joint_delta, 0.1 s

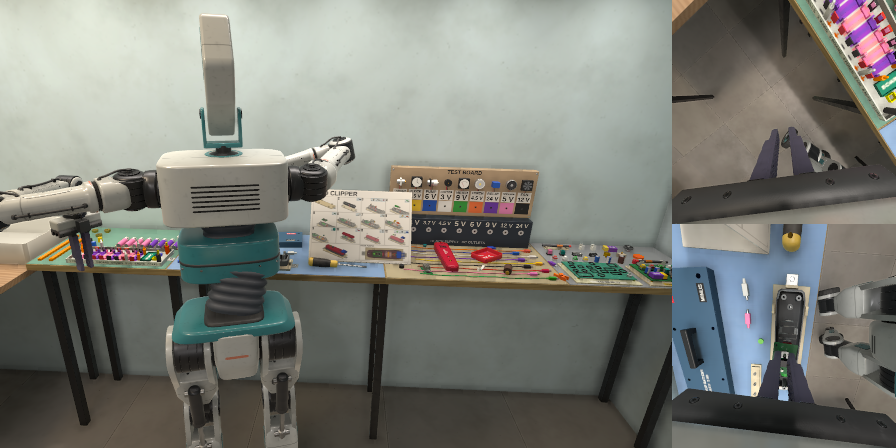R joints 99 35 -106 127 -93 72 23, 335 -88 98, 4 8 -100, -94 35 -1, 12. L joints 95 114 -100 134 85 -87 65, 229 449 99, 0 0 -100, 71 -70 0, 18. Torso joints 383. Base. Camera -1123 -14 712, 91 -23 -35, -24 -97 2

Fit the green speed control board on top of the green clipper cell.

R480455500471482476481488 L501500501500502499500500 B500500500
